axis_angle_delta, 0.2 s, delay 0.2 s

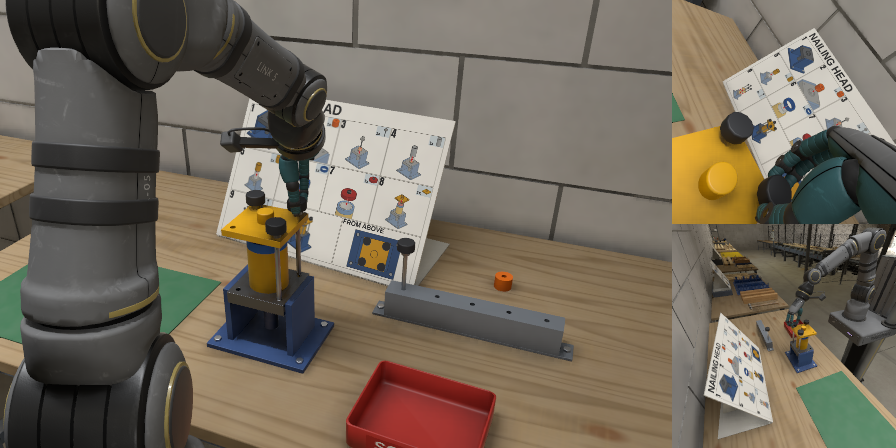R 528 77 222, -1 -2 -100, 94 33 -1, 20, tips 13 23 104, 21 56 105, 5 56 105. Base. Camera -174 -268 605, 82 33 -47, 38 -92 0

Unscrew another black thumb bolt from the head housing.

position: 0.0 0.2 0.1; rotation: 0.02 0.00 1.00 54.9; gripper: 0.6; thumb: 0.1 1.6 -0.5; index: -0.2 -1.0 -0.3; middle: 0.0 -0.8 -0.3
base: 0.0 0.0 0.0
